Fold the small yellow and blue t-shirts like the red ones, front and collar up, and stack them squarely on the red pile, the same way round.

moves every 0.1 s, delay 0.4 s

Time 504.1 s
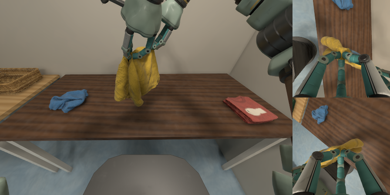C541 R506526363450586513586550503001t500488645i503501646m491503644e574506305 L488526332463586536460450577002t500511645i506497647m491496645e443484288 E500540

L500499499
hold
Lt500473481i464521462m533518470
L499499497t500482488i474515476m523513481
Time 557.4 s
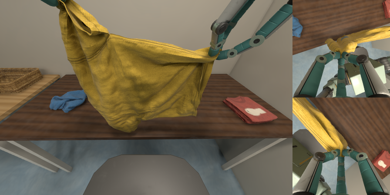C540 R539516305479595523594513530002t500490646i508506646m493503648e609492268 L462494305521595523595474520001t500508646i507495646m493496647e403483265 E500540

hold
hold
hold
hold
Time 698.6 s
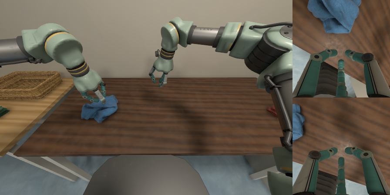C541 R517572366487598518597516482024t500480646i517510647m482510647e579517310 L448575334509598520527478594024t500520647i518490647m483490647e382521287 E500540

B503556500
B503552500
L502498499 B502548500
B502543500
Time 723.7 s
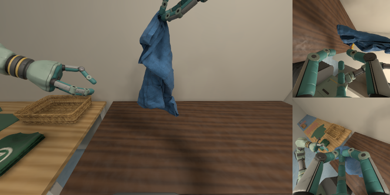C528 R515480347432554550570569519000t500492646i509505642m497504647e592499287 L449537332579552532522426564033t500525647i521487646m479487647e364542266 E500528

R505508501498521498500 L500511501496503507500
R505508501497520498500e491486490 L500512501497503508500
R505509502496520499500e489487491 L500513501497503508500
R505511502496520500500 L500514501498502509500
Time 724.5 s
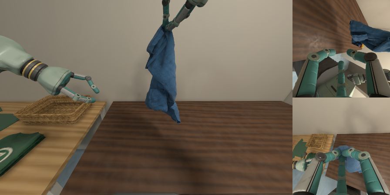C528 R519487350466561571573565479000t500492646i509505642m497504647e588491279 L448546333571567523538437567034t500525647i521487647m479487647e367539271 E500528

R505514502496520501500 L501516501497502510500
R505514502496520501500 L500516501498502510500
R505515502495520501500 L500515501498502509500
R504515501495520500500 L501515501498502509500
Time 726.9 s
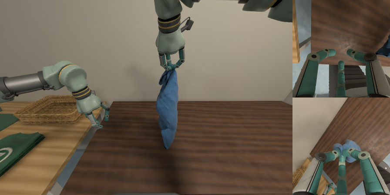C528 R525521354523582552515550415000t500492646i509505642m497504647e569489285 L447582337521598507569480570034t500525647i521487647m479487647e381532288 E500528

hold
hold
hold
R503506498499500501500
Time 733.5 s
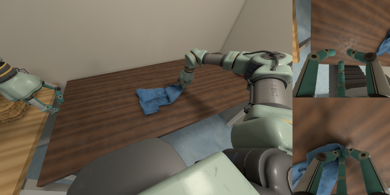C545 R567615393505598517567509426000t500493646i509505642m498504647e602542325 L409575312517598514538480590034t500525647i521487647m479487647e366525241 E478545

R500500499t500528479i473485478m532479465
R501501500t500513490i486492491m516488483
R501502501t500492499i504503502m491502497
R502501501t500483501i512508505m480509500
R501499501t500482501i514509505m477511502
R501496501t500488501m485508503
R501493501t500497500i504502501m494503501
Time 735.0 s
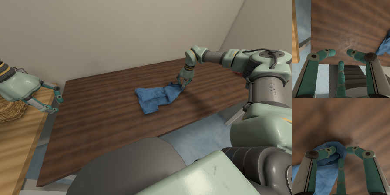C545 R568612395505598517567509426026t500477645i517510645m482510645e602541325 L409575311517598514538480590034t500525647i521487647m479487647e366525241 E478545

hold
R500495499500497500500
R499491499500493500500
R498486499500489501500
R496483499500486501500
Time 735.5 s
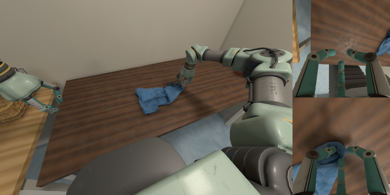C545 R568611395505598517567509426034t500475647i521513646m479512647e602541326 L409575311517598514538480590034t500525647i521487647m479487647e366525241 E478545

R494480499500483502500
R491479499501481502500
R489480498501480502500
R488481497500480501500
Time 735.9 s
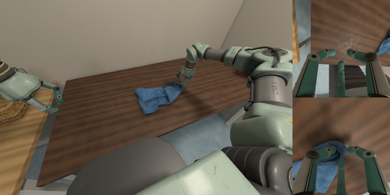C545 R568608395503599517574509434034t500475647i521513646m479512647e602540325 L409575311517598514538480590034t500525647i521487647m479487647e366525241 E478545

R489483497500480501500
R489486497500480501500e494493503
R490489497499480501500e493493503
R491491497499480500500
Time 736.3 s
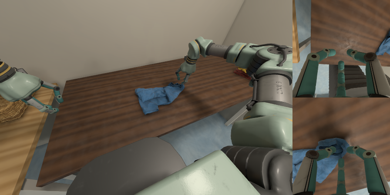C545 R565602395497598518586511450034t500475647i521513646m479512647e603538324 L409575311517598514538480590034t500525647i521487647m479487647e366525241 E478545

R491493497499480500500
R490493497499480500500
R488493496499480500500
R487493495499480500500
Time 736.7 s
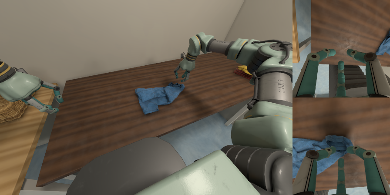C545 R561598395492599515596512475034t500475647i521513646m479512647e601535324 L409575311517598514538480590034t500525647i521487647m479487647e366525241 E478545

R486493495499480500500
R486493495499480501500
R485493495499480501500
R484493495500480500500
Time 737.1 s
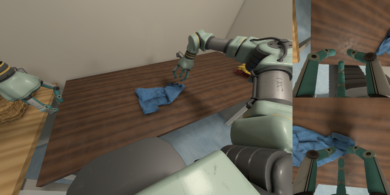C545 R557596394489599511599511499034t500475647i521513646m479512647e599534326 L409575311517598514538480590034t500525647i521487647m479487647e366525241 E478545

R483493494500480500500
R482494494499480500500
R482494493499480500500
R482495494499480500500
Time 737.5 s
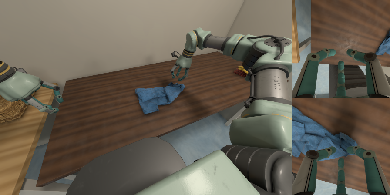C545 R552594392486599507597512522034t500475647i521513646m479512647e597533327 L409575311517598514538480590034t500525647i521487647m479487647e366525241 E478545

R483495494499482500500
R485495495499484500500
R489496495499488501500
R492497496500492501500
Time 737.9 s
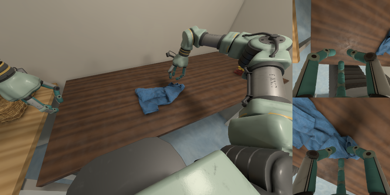C545 R546593390485599503589512545034t500475647i521513646m479512647e593531329 L409575311517598514538480590034t500525647i521487647m479487647e366525241 E478545

R495498497500495500500
hold
hold
hold
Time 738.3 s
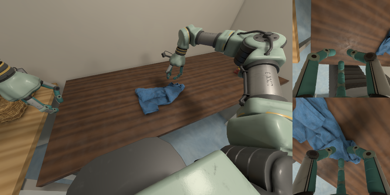C545 R541592389484599499581513558034t500475647i521513646m479512647e590531330 L409575311517598514538480590034t500525647i521487647m479487647e367525241 E478545

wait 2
R499499498 B500499500
R498499497 B500497500
R497499497 B500496500
R496499497 B500495500
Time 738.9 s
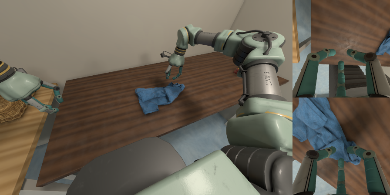C545 R540592389484599499579513560034t500475647i521513646m479512647e589530330 L409575311517598514538480590034t500525647i521487647m479487647e366525241 E478545

R495498497 B500495500
R493498496 B500494500
R492498495 B500493500
R491498495 B501492500
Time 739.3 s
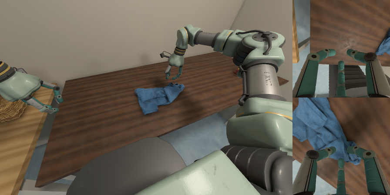C545 R540592388485599499579513560034t500475647i521513646m479512647e589530331 L409575311517598514538480590034t500525647i521487647m479487647e367525241 E478545

R491499494 B501491500
R489499494 B500490500
R488499494 B500489500
R488498493 B500488500
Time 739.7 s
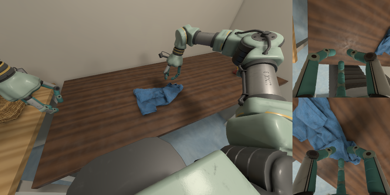C545 R537591387485599499579513560034t500475647i521513646m479512647e589530331 L409575311517598515538480590034t500525647i521487647m479487647e367525241 E478545

R487499493 B500488500
R486499493 B500487500
R485499492 B501487500
R485499492 B501486500
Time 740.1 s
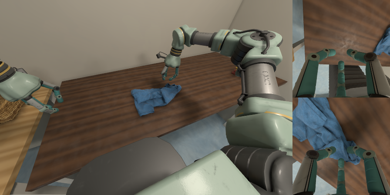C545 R533591385485599499579513560034t500475647i521513646m479512647e587530331 L409575311517598514538480590034t500525647i521487647m479487647e367525241 E478545

R484499492 B501485500
R483498491 B500485500
R483498491 B500484500
R483498490 B500484500
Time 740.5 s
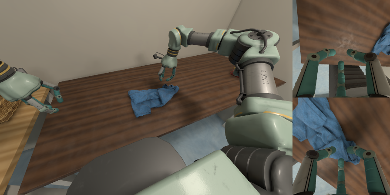C545 R528592383485599499579513560034t500475647i521513646m479512647e586530332 L409575311517598515538480590034t500525647i521487647m479487647e367525241 E478545

R482498491 B501483500
R482499491e487496504 B501483500
R481499491 B501483500
R481499491 B500483500
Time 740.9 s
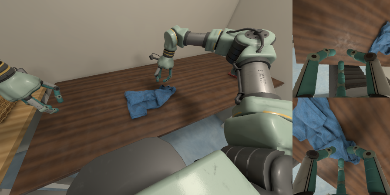C545 R522591381485599499579513560034t500475647i521513646m479512647e583529333 L409575311517598515538480590034t500525647i521487647m479487647e367525241 E478545

R480498490 B500483500
R481498489 B501483500
R481499490 B501483500
R481499491 B500482500
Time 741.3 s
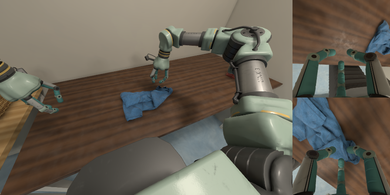C545 R515592378485599499579513560034t500475647i521513646m479512647e580528334 L409575311517598514538480590034t500525647i521487647m479487647e367525240 E478545

R481499491 B500482500
R482498490 B501483500
R481499490 B501483500
R481499491 B500483500
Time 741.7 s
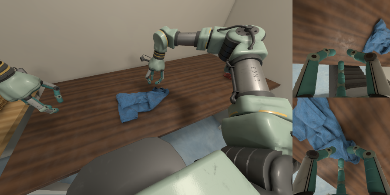C545 R509592375485599499579513560034t500475647i521513646m479512647e576527335 L409575311517598514538480590034t500525647i521487647m479487647e367525241 E478545

R482499491 B500484500
R483498490 B501485500
R483498490 B501485500
R483499491 B500485500
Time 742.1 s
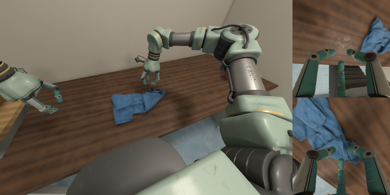C545 R503591372485599499579513560034t500475647i521513646m479512647e572527336 L409575311517598514538480590034t500525647i521487647m479487647e366525240 E478545

R484499492 B500485500
R485499492 B501486500
R485499493 B501486500
R485499493 B500487500
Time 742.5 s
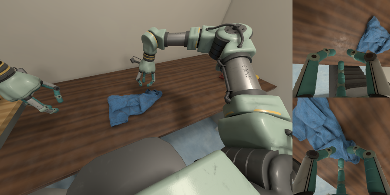C545 R496591369485599499579513560034t500475647i521513646m479512647e568526337 L409575311517598514538480590034t500525647i521487647m479487647e367525241 E478545

R487498493 B500488500
R488498492 B500489500
R488498493 B501490500
R489499494 B501491500
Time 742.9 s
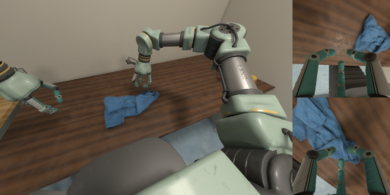C545 R490592367485599499579513560034t500475647i521513646m479512647e564526338 L409575311517598514538480590034t500525647i521487647m479487647e367525240 E478545

R490499495 B500491500
R492499495 B500492500
R494498495 B500493500
R494499496 B500494500
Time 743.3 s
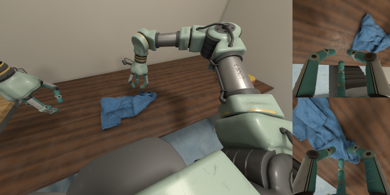C545 R486591365484599499579513560034t500475647i521513646m479512647e560526338 L409575311517598515538480590034t500525647i521487647m479487647e367525241 E478545

R494499497 B500495500
R495499497 B500496500
B500497500
R498499497 B500498500
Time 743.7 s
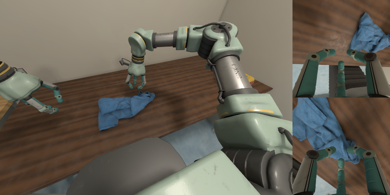C545 R483591364484599499579513560034t500475647i521513646m479512647e558526339 L409575311517598514538480590034t500525647i521487647m479487647e367525241 E478545

hold
hold
hold
hold
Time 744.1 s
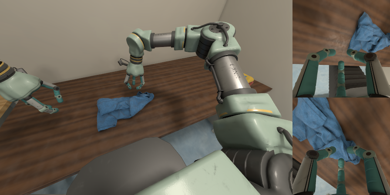C545 R482591363485599499579513560034t500475647i521513646m479512647e557526339 L409575311517598514538480590034t500525647i521487647m479487647e367525241 E478545

hold
E502500
E518500
E545500
E571500
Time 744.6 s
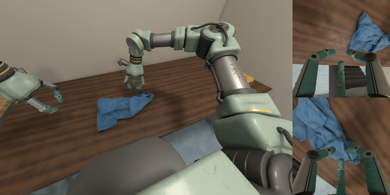C545 R482591363485599499579513560034t500475647i521513646m479512647e557526339 L409575311517598515538480590034t500525647i521487647m479487647e367525241 E478545

E580500
E567500
hold
hold
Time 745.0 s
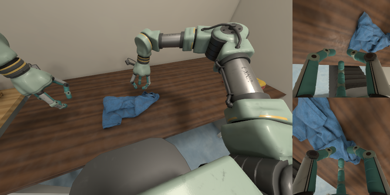C545 R501591364485599501587513548034t500475647i521513646m479512647e572526329 L422575324519598512551480584034t500525647i521487647m479487647e370525260 E487545

hold
hold
hold
hold
